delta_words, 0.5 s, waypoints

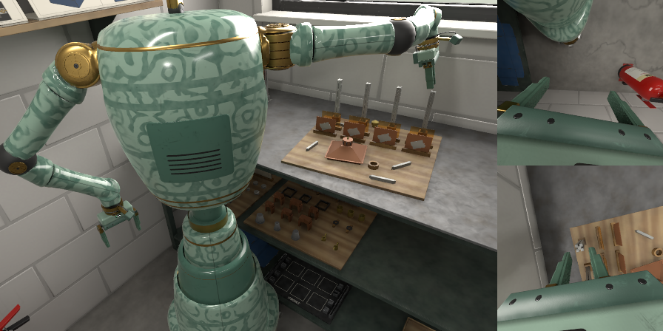R 602 419 1116, 24 96 -15, -53 -1 -85, 33. L -509 851 892, -1 100 0, -74 0 -67, 110. Base. Camera 1497, -3 54 84, 100 6 0

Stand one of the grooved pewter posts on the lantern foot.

R right 16 down 62 near 9 tipaway 0 L right 0 B500500500
